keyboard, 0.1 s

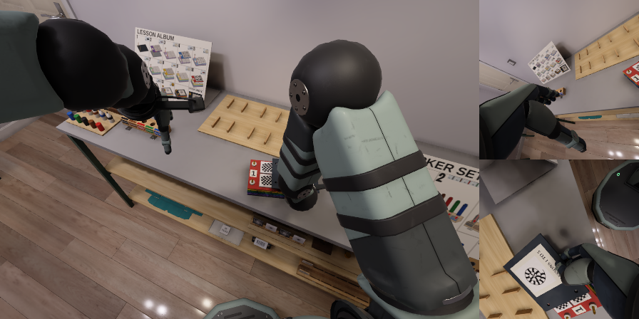R 182 568 370, 17 32 93, 2 94 -33, 0, tips 18 54 93, 19 62 106, 4 34 54, -11 62 102. L -148 304 323, 0 100 0, 21 0 -98, 81, tips 13 10 103, 18 -89 104, 3 -89 105, -11 -90 102. Base. Camera 1457, 0 77 63, 100 0 0

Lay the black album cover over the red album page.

R> a12 r1 w3
